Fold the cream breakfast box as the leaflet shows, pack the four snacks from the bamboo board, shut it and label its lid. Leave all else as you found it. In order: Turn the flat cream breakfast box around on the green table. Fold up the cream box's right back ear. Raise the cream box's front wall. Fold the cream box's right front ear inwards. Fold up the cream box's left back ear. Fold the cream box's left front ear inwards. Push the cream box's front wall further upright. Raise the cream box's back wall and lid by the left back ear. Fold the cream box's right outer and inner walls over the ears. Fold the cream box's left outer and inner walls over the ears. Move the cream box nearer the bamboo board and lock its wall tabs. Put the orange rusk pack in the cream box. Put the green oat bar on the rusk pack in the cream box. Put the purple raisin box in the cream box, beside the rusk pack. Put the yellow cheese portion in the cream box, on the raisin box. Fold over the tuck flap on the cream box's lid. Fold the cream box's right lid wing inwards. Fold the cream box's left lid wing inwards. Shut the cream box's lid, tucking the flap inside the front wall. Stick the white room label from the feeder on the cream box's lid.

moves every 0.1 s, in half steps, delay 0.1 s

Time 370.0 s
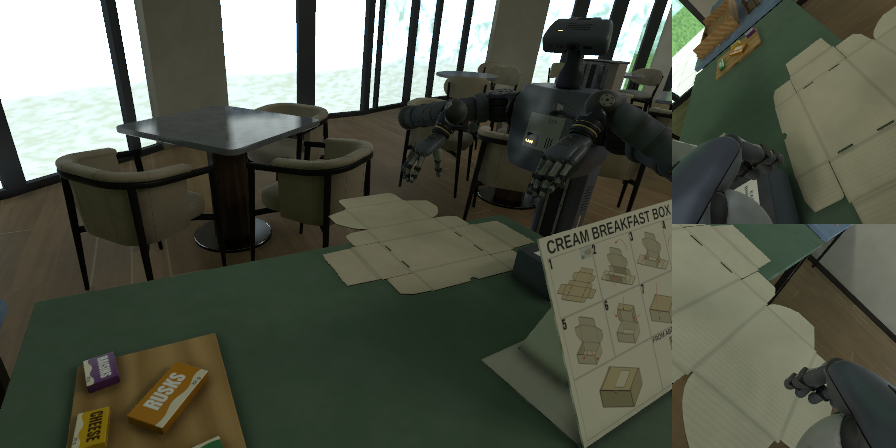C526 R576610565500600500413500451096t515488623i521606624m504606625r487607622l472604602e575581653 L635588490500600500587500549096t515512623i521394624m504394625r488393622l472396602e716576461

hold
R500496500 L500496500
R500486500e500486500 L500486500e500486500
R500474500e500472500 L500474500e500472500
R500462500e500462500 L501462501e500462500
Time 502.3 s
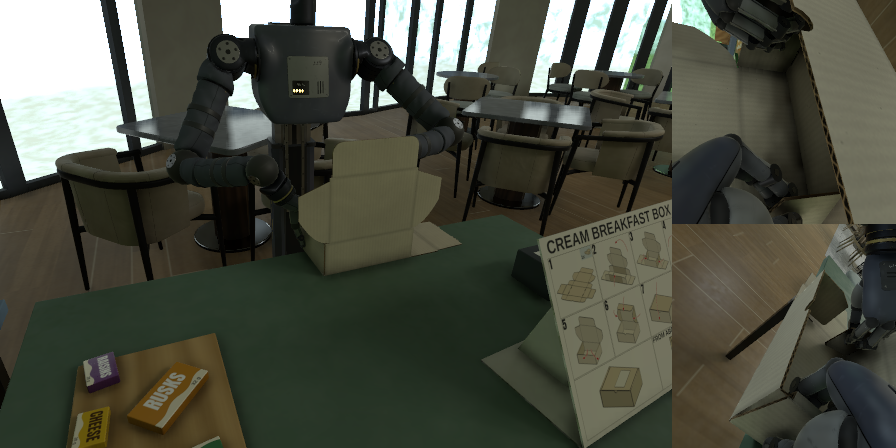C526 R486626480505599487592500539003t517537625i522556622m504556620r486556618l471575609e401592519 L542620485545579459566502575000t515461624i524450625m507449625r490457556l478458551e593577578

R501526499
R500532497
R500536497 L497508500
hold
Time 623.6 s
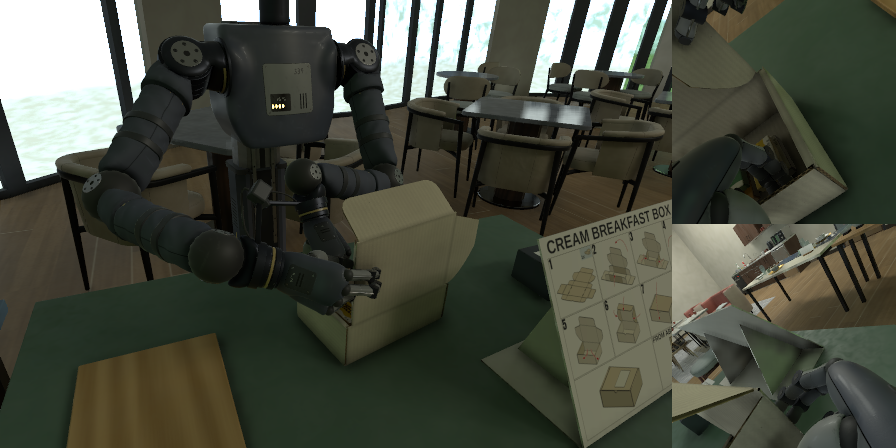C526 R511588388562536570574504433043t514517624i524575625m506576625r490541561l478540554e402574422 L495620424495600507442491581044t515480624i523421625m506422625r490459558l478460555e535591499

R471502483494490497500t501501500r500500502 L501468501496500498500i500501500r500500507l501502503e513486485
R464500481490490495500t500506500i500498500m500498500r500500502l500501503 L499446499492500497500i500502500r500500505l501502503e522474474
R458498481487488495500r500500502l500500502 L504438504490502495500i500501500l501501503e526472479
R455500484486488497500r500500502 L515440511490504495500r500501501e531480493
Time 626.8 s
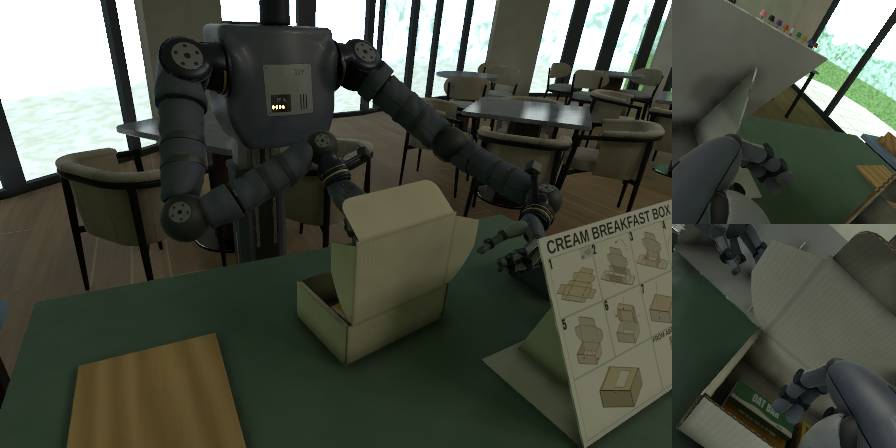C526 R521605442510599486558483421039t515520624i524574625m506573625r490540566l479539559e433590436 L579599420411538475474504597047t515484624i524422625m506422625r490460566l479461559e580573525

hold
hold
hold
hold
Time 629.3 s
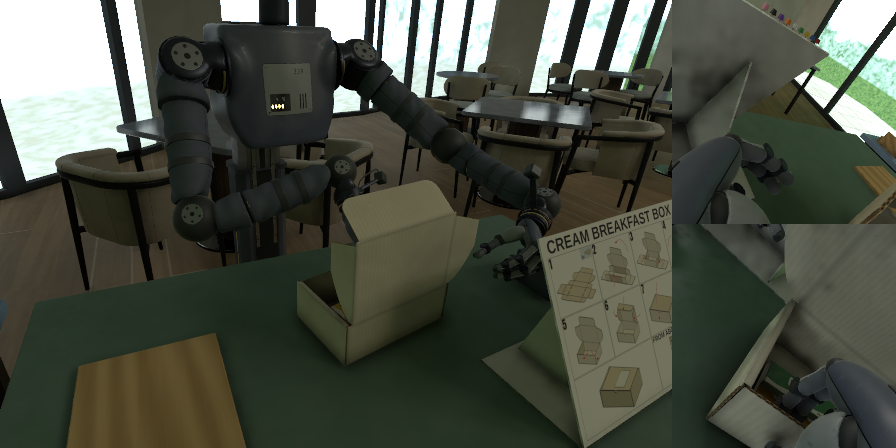C526 R523621441499600501556502417008t515535624i524559625m506557625r490539561l478539559e434592439 L574599415410537477475501597047t515484624i524422625m506422625r490460566l479461559e578573520

R501524499517498509500t500504500i500496500m500496500 L472510496
R499522501t500504500i500496500m500495500 L470508511501502501500
R497520503504500502500t500499500i500496500m500495500 L469504525t500501500
Ri500496500m500497500 L466502531
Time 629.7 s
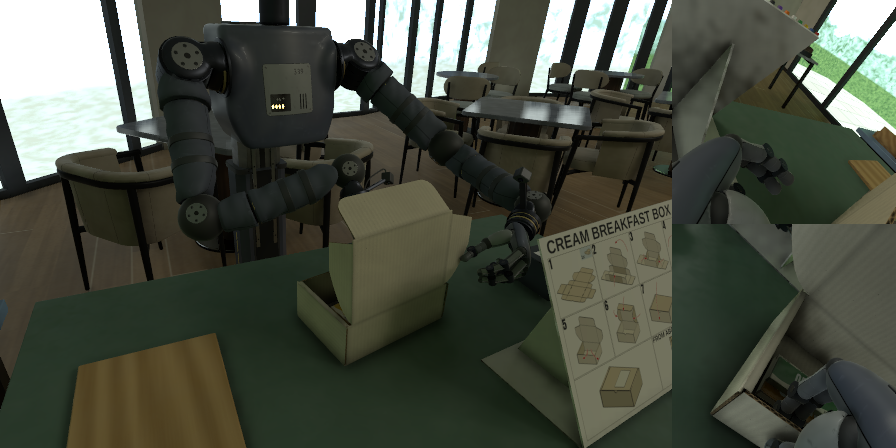C526 R524621440494600507557509418002t515536625i524554625m506552625r490540560l478539559e436591439 L566601418409536478476499597045t515482624i524422625m506422625r490460566l479461559e578576524

Rt501509497i499498499m500497498 L461500528e509506549
Rt503525490i498492496m499492495r500500504l501500498 L458500522t500504501
Rt505538482i497487493m499487492r500501501 L471500513t500505501
Rt506540479i497486493m499486491r499501499l501500497 L487502504
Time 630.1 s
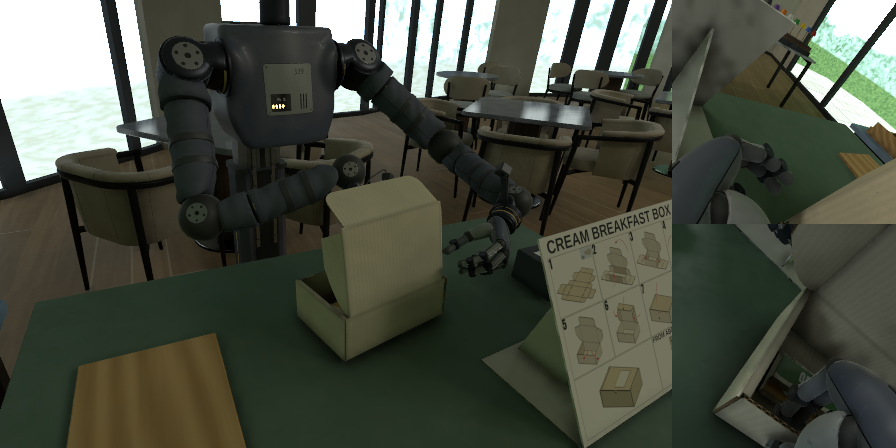C526 R523622441494599508557510418000t515538624i523550624m505550624r490541559l479539558e436592439 L560600422409536478476499597045t516482624i524422625m506422625r490460566l479461559e579577532

Rm499486491r499501499 Lt499505500
Rr500501498l501500497 Lt499505500
Rt505539479i494489494m500487493r500501498 L499502499499500499500
Rl500500498 L491496502489500494500t499506500
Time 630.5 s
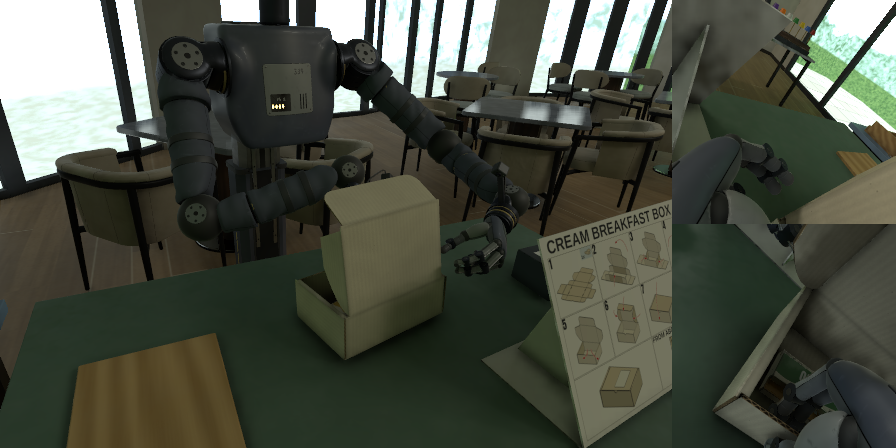C526 R523622441494599508557510418000t516538624i526549623m506550623r490542557l479539555e435592439 L560600422410537478477500597047t515484624i524422625m506422625r490460566l479461559e579577532

Ri494488494l500500498 L484490506479500486500
L478486509477500483500
Rr500501499l500501498 L478482506478500485500t501504500
L482480501483502491500
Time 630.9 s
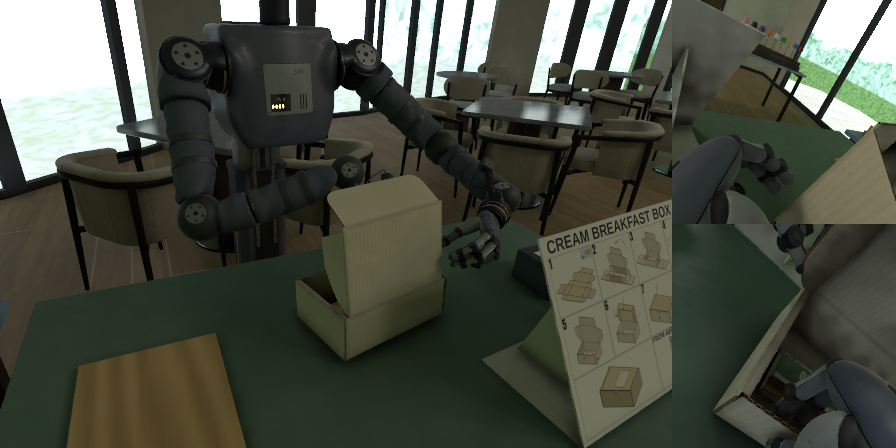C526 R523622441495600508557510418000t515538624i527549623m505550624r490543556l479539553e435592439 L556598423414542472478517596050t513487624i524422625m506422625r490460566l479461559e578579537

L486478497t502502500
Ri493487493m500487492l500501499 L488474490501498501500t503500501
L489472485508494506500
L491470481512490510500i500501500
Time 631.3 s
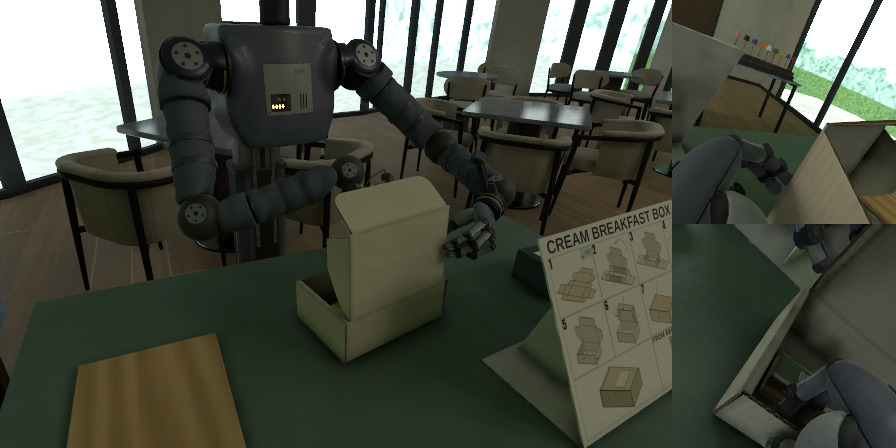C526 R524622441495600508557510418000t514539624i520551624m506551624r490543555l478541552e435592439 L553592422414542471477518596053t514489625i524421625m506422625r490460566l479461559e579578537

L494474481515486511500t502491500i500504500m500503500r500500499l500500499
L496484487510490508500t502483498i500507499m500507499r500500497l500500498
L499496496504496504500t502476496i499510499m500510498l501500497
L500502497t502486497i499506499m500505498r500500497
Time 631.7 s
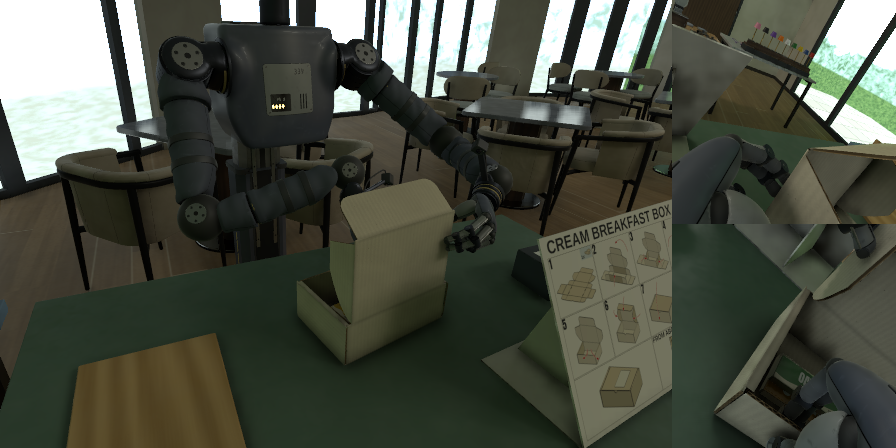C526 R524622441495600508557510418000t514539624i519551624m506551624r490544555l478541552e435592439 L552588420414539469470509595035t514477624i523426625m506428624r490460564l479461557e581575537

Li500507499m500505499r500500497l501499497
Lt501499500m500503500r500500497
Lt501504501i500503500m500501501r500500497l500500498
L499502496m500500501r500499498l500499498
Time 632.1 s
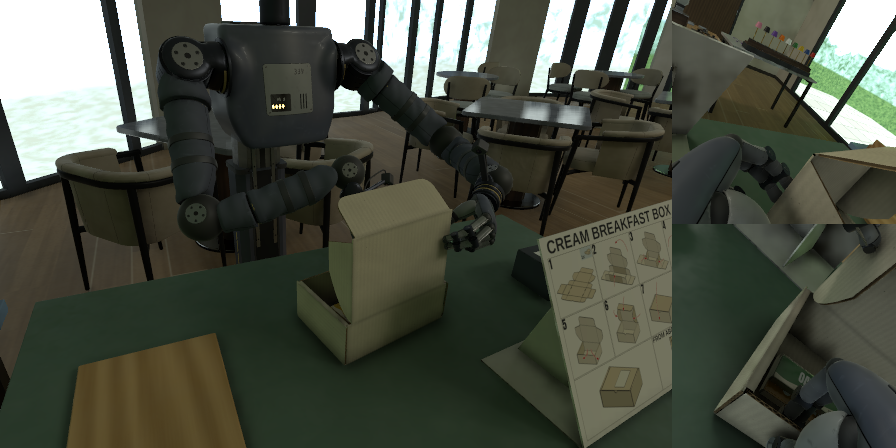C526 R524622441495600508557510418000t514539624i519551624m506551624r490544555l478541552e435592439 L552588419413539469470509595027t515473623i524430625m506432624r490460561l479460554e581575537

Lt501502501l500499500
L497502497t501507501i500493500m500492501r499499500l500500501
L497502497t501507501m500491501r499500502l500501502
Lt501504501i501496501m500496501r500501505l500501505
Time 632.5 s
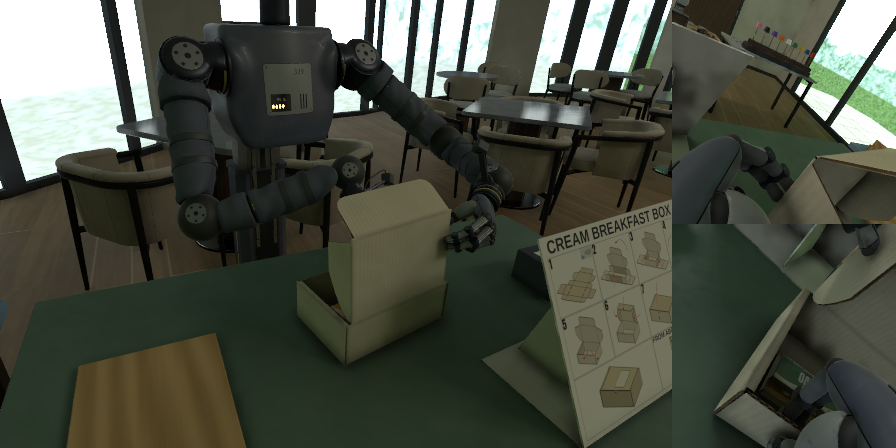C526 R524622441495599508557510418000t514539624i519551624m506551624r490544555l478541552e435592439 L552588419413539469470509595039t514479624i523426625m507425625r490459560l479460555e581575536

Lt501507500i500496500m500496500l500501504
Lt501506500r500500504l500501504
Lt501506500l500500502
Li500499500
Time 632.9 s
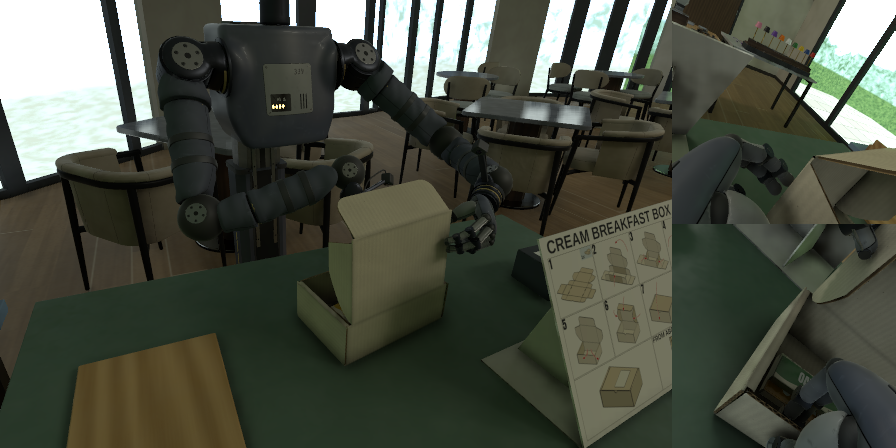C526 R524622441495599509557510418000t514539624i519551624m506551624r490544555l478541552e435592439 L552588419413539469470509595049t514486624i523422625m507422625r490460566l478461559e581575536

hold
Rt505537479i501485492l500501499 L499502499
L491506511492500494500
R496514498499502501500 L480512526479502486500t502500500
R494512500496502498500 L476516533473504482500t502499501e481528539
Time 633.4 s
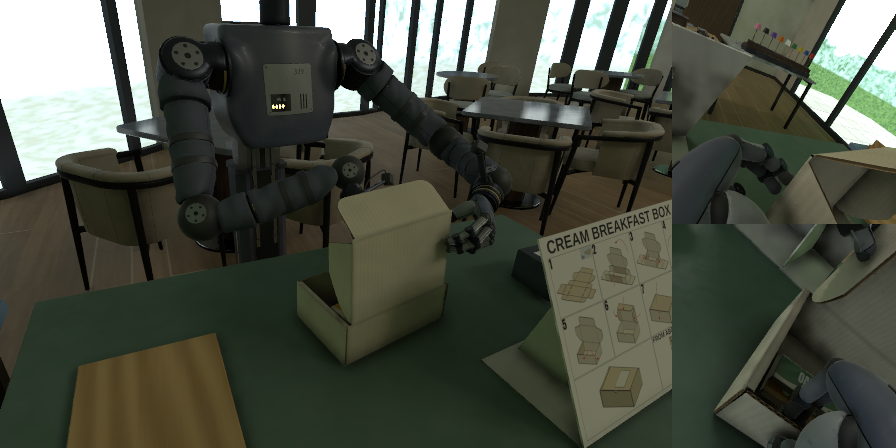C526 R524622441495599508557510418000t514539624i519551623m506551624r490544555l478542551e435592439 L551589421415540467471514594050t515487624i523421625m507422625r490460566l478461560e579577540

R496512501494502497500 L475518531471504480500
R496512498492502494500 L477522529471502480500
R496510498488502492500 L480524526468502480500t500499500i500503500
R496510498489502494500 L482526525467502479500t500499500
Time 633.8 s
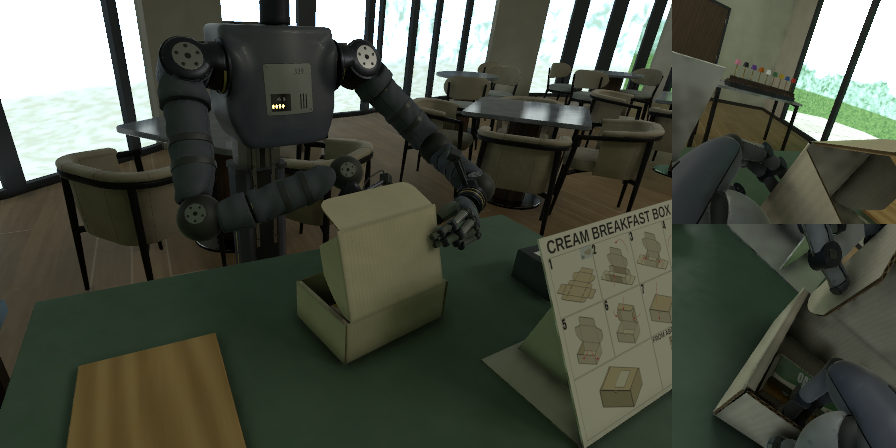C526 R524622441498600503557504418000t514539624i519550623m506550624r490544555l478542551e434592439 L547593427420545459476539589051t516486625i524419625m507421625r490460566l478461560e573585547

L485528522470500479500i500504500
L489522515478500485500
Li499505500m499502500
Rt504538479i500486493m499487493 Lt500499499i499506500
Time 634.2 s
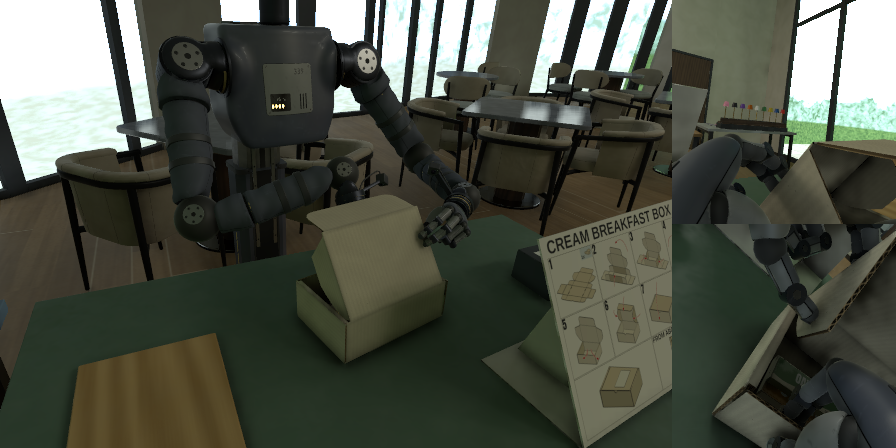C526 R523622441500600500557500418000t514539624i519550623m506550624r490544555l478542551e433593440 L544597431426546451483558580051t515486625i524419625m507420625r490460566l478461560e565592551

Lt500498499
R501502499500500500500 Li499507500m500502500
Ri497489495 Lm500502500
R501502499
